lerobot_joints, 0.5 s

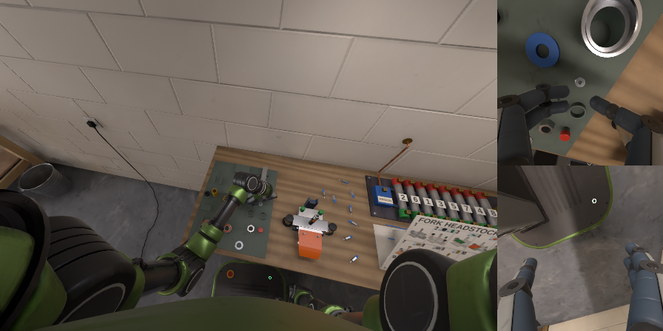R joints 21 -15 32 -3 -51 -1, 32 -206 538, 8 -3 -100, 95 -29 9, 126, tips 0 -75 146, 12 74 147, -12 74 147. L joints -27 1 94 32 -70 125, 442 -27 873, 0 -1 -100, 22 -98 0, 26, tips 0 21 127, 12 -22 129, -12 -21 129. Torso joints 734. Base. Camera 102 5 1726, 53 4 -84, 8 -100 0
{"right_j1.pos": 20.9, "right_j2.pos": -15.2, "right_j3.pos": 31.9, "right_j4.pos": -2.8, "right_j5.pos": -51.5, "right_j6.pos": -1.3, "right_grip.pos": 100, "right_thumb_x.pos": 0.0, "right_thumb_y.pos": -74.9, "right_thumb_z.pos": 145.6, "right_index_x.pos": 11.5, "right_index_y.pos": 73.7, "right_index_z.pos": 146.7, "right_middle_x.pos": -11.5, "right_middle_y.pos": 73.7, "right_middle_z.pos": 146.7, "left_j1.pos": -27.1, "left_j2.pos": 1.0, "left_j3.pos": 94.3, "left_j4.pos": 32.0, "left_j5.pos": -70.1, "left_j6.pos": 125.4, "left_grip.pos": 20, "left_thumb_x.pos": 0.0, "left_thumb_y.pos": 21.2, "left_thumb_z.pos": 126.9, "left_index_x.pos": 11.5, "left_index_y.pos": -22.0, "left_index_z.pos": 129.2, "left_middle_x.pos": -11.5, "left_middle_y.pos": -21.5, "left_middle_z.pos": 129.2, "t1.pos": 734.5, "forward.pos": 0.0, "left.pos": 0.0, "turn_left.pos": 0.0}

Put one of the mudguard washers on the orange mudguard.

{"right_j1.pos": 20.8, "right_j2.pos": -15.2, "right_j3.pos": 31.8, "right_j4.pos": -2.7, "right_j5.pos": -51.5, "right_j6.pos": -1.3, "right_grip.pos": 100, "right_thumb_x.pos": 0.0, "right_thumb_y.pos": -74.8, "right_thumb_z.pos": 145.6, "right_index_x.pos": 11.5, "right_index_y.pos": 73.6, "right_index_z.pos": 146.8, "right_middle_x.pos": -11.5, "right_middle_y.pos": 73.6, "right_middle_z.pos": 146.8, "left_j1.pos": -26.8, "left_j2.pos": 1.3, "left_j3.pos": 91.9, "left_j4.pos": 32.3, "left_j5.pos": -68.3, "left_j6.pos": 124.3, "left_grip.pos": 23, "left_thumb_x.pos": 0.0, "left_thumb_y.pos": 24.2, "left_thumb_z.pos": 128.9, "left_index_x.pos": 11.5, "left_index_y.pos": -23.0, "left_index_z.pos": 130.2, "left_middle_x.pos": -11.5, "left_middle_y.pos": -22.5, "left_middle_z.pos": 130.2, "t1.pos": 734.5, "forward.pos": 0.0, "left.pos": 0.0, "turn_left.pos": 0.0}
